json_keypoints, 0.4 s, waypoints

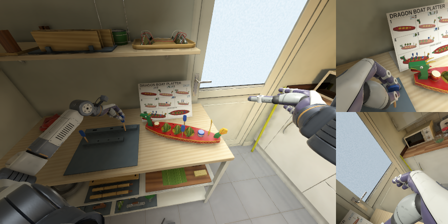R 539 -111 489, 71 62 -33, 67 -75 1, 96, tips 15 -12 123, 21 106 124, 4 106 125, -13 107 122, -28 104 102. L 523 510 198, 26 -46 -85, -87 -49 0, 0, tips 15 -38 124, 24 -52 126, 6 -54 125, -10 -41 58, -21 -40 52. Base. Head 24 38. Camera 129 35 673, 72 32 -62, 40 -91 0
{"right": {"points": [454.5, -185.6, 528.8, 500.6, -67.4, 487.9, 577.8, -154.0, 489.3], "thumb": [14.9, -12.0, 123.1], "index": [21.1, 105.6, 124.2], "middle": [3.9, 106.3, 125.3], "ring": [-12.5, 106.7, 121.6], "little": [-28.1, 104.4, 102.2]}, "left": {"points": [492.2, 565.6, 299.8, 514.5, 505.3, 197.9, 532.0, 515.0, 198.0], "thumb": [14.9, -37.8, 124.1], "index": [23.7, -52.0, 125.7], "middle": [6.2, -53.6, 125.1], "ring": [-9.5, -40.8, 57.8], "little": [-21.3, -40.2, 52.4]}, "base": [0.0, 0.0, 0.000], "head": [0.416, 0.663]}

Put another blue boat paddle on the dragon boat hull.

{"right": {"points": [454.8, -186.0, 528.6, 500.8, -67.8, 487.8, 578.1, -154.3, 489.2]}, "left": {"points": [564.7, 493.9, 327.0, 581.5, 432.0, 225.1, 599.9, 439.8, 225.4], "thumb": [16.9, -52.5, 118.9], "index": [21.9, -43.6, 122.3], "middle": [5.3, -45.9, 121.1], "ring": [-10.3, -42.5, 55.8], "little": [-21.4, -41.5, 51.0]}, "base": [0.1, 0.1, 0.000]}
